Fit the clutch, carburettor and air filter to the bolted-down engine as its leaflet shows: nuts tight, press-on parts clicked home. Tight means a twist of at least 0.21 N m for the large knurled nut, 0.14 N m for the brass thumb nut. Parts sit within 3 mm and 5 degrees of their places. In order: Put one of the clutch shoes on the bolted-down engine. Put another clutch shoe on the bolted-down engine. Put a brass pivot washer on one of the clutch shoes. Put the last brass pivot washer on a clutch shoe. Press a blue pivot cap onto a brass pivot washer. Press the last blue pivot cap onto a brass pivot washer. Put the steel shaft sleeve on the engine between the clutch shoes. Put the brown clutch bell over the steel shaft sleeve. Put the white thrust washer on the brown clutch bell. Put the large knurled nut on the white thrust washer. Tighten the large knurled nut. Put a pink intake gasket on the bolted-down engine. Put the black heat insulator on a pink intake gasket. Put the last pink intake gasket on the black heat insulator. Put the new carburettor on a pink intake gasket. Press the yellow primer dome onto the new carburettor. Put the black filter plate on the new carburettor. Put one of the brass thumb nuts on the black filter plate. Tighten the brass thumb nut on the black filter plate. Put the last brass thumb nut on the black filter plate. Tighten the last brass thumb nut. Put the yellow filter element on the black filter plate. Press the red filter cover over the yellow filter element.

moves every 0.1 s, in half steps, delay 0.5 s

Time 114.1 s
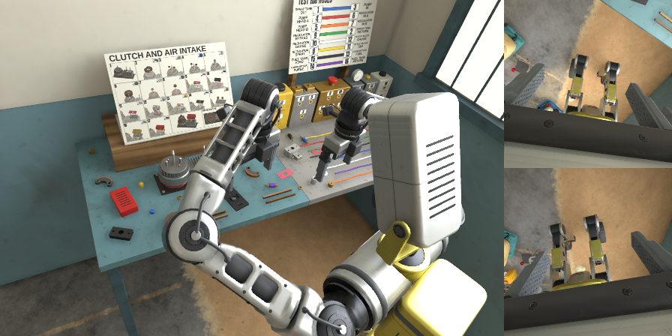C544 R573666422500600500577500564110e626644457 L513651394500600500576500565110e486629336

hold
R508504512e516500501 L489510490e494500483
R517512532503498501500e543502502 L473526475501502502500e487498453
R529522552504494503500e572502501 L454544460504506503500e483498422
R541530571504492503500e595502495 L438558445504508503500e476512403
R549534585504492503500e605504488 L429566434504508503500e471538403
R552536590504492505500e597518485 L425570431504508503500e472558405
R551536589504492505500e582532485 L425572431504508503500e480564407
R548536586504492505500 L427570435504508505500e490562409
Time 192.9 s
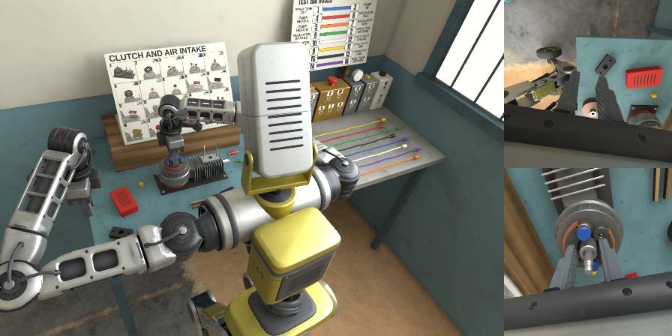C544 R455713472500600501542501409030e527661470 L415687393500600499476501597023e409662327

R517546397
R518552398498500501500
R520554397
R519552400
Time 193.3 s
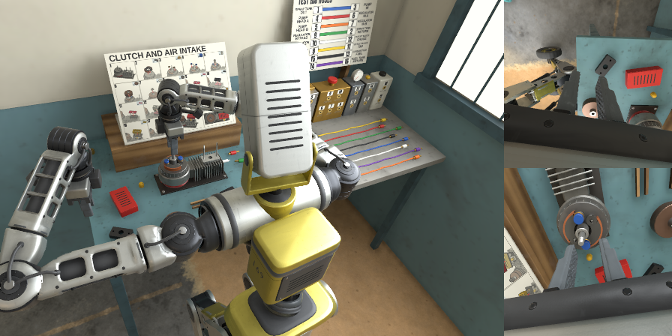C544 R455698468500600501542501409036e527654469 L415687393500600500476500597023e409662327

R516552404
R514550422
R511548448
R504536471
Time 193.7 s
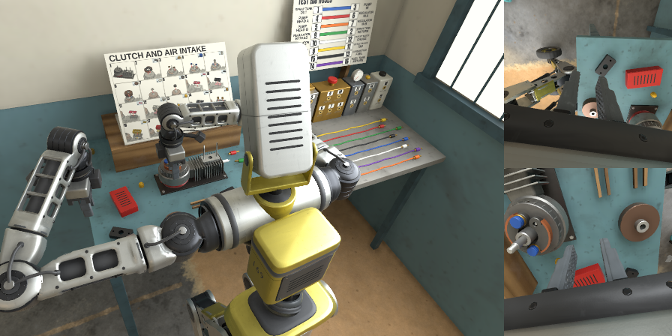C544 R459707446500600501542501409033e527658470 L415687393500600499476500597023e409662327

R502516490
hold
hold
hold
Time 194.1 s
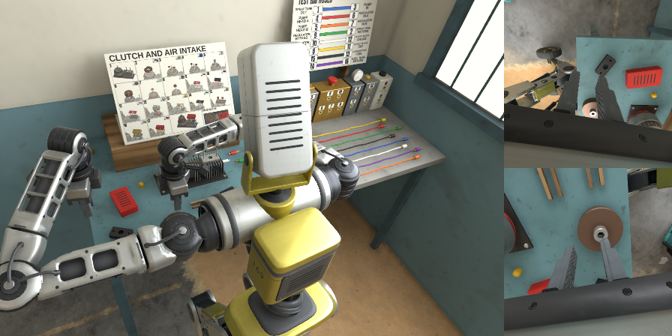C544 R463718426499600501542501409033e523664466 L415687393500600499476500597023e409662327

R498516501
R498532501499498498500
R498538501
R498534501
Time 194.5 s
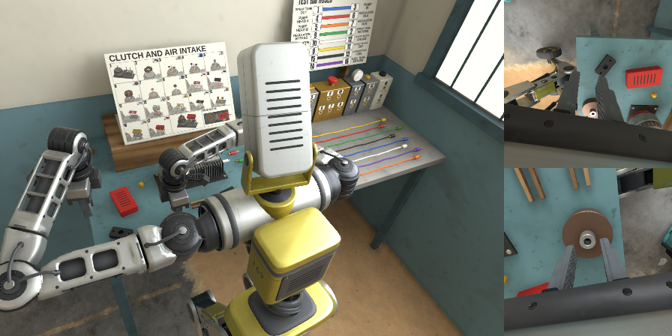C544 R464723422499600501542501409033e522666465 L415687393500600499476500597023e409662327

R500522500
hold
hold
R500500500500500500467
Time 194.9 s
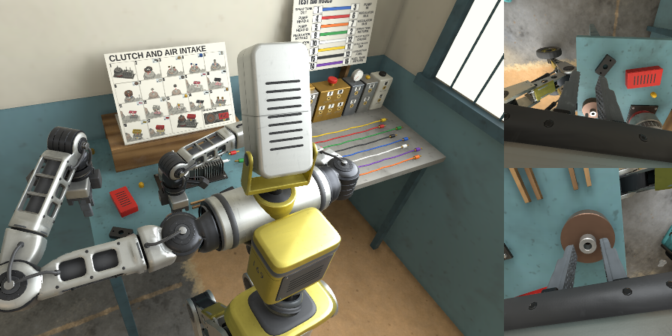C544 R464728422500600500543500409033e522668465 L415687393500600499476500597023e409662327

hold
hold
hold
hold
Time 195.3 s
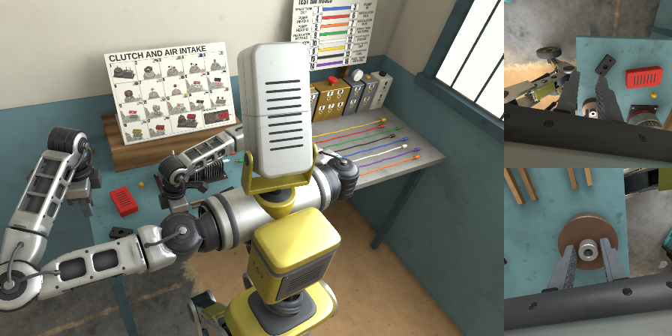C544 R464731422500600500543500410033e521670464 L415687393500600499476500597023e409662327

hold
R500474500
R500444504
R496416520
R492404539
R489408565
R484422587
